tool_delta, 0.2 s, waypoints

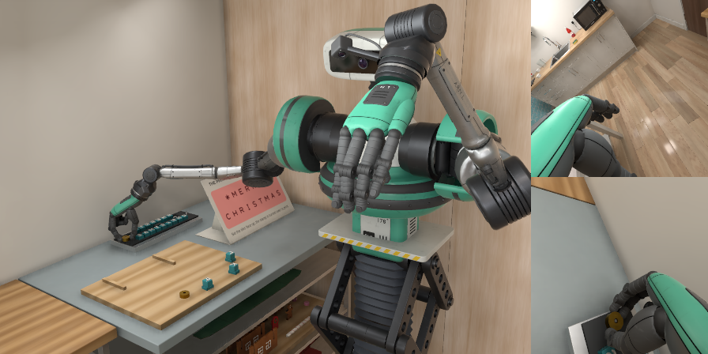R -466 690 1655, 1 100 -1, -100 1 -10, 20, tips 15 26 124, 24 61 125, 6 61 125, -10 40 66, -21 39 60. L 121 233 701, 0 100 0, 61 0 79, 96, tips 15 12 123, 21 -106 124, 4 -106 125, -13 -107 122, -28 -104 102. Base. Camera 728, -1 29 96, 100 3 0

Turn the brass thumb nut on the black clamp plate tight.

R500500501500500515483t501518495i499493497m500493497r500500498l501500498 L500500500 B500500500
